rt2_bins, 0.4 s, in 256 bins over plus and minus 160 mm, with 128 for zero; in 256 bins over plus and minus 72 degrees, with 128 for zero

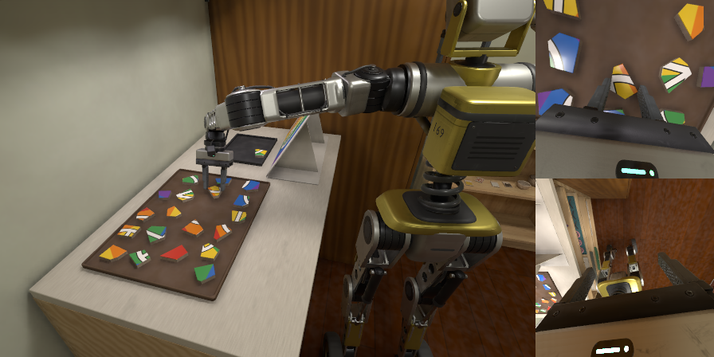R 321 -118 1258, 0 0 -100, 0 -100 0, 110. L 119 645 894, -32 5 -95, 15 99 0, 48. Base. Camera -667 423 1441, 84 5 -54, 5 -100 0

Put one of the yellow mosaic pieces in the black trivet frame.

0 128 128 128 128 128 128 0 128 128 141 128 128 128 168 128 128 128
